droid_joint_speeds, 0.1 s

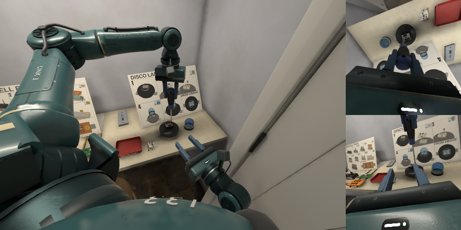R joints 6 9 -50 119 36 -28 -22, 344 154 140, 41 91 0, 91 -41 0, 50. L joints 123 55 -114 97 109 -91 61, 462 296 235, 0 0 -100, -37 93 0, 33. Torso joints 406. Base. Head 33 40. Camera 100 47 494, 64 42 -64, 55 -83 0

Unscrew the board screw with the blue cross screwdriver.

[0.00, 0.01, -0.01, -0.01, 0.01, 0.02, -0.01, 0.55, 0.15, -0.04, -0.21, 0.02, 0.09, 0.09, 2.14, 1.00, 0.005, 0.000, 0.000, 0.00, 0.00, 0.00]
